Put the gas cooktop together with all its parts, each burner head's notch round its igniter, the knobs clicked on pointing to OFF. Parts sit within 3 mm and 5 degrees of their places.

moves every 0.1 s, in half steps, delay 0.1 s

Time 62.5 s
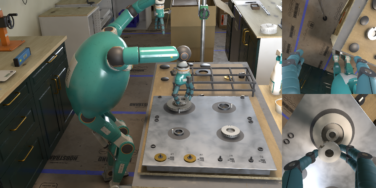C527 R543684592501600502577498563049t500467645i512532646m488533646e468627598 L529658809500600500524500403126t500575645i512426647m488426647e479633854

R481508390497494501500
R481508390498494499500
R480506391498494499500
R477506392498494499500
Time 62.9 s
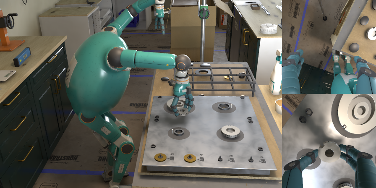C527 R539686567501600502575498567049t500467645i512532646m488533646e471629597 L529659809500600500524500403126t500575645i512426647m488426647e479633854

R480506409498494499500
R486504436
R493500464497498501500
R498500486
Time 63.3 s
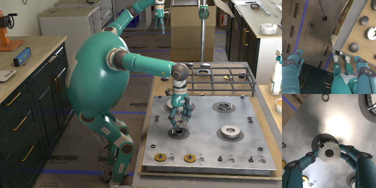C527 R535688550501600502572498569049t500467645i512532646m488533646e477631597 L529659809500600500524500403126t500575645i512426647m488426647e479633854

R499500497
hold
hold
hold
R496514500499500497500
